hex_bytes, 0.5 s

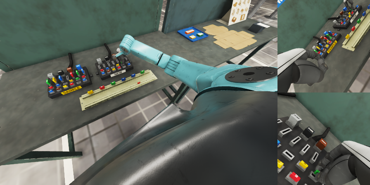R -125 460 577, -3 100 7, -45 -7 89, 0, tips 16 38 124, 24 53 126, 6 54 125. L -428 290 -6, 0 100 0, 21 0 -98, 0, tips 33 -78 95, 29 -110 121, 6 -40 64. Base. Camera 528, 0 84 54, 100 0 0

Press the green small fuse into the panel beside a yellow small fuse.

7F97E3861800800800FFF800800800800800800800800800800800800800800800FFF800800800800800800800800800800800800
